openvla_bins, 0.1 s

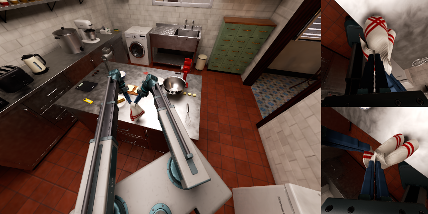R -199 -39 859, -58 62 52, 80 33 49, 2. L -253 -42 887, 32 82 47, 74 -53 42, 2. Camera 891, 0 -62 -78

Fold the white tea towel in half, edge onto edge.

128 128 128 128 128 128 14 128 128 128 128 128 128 1
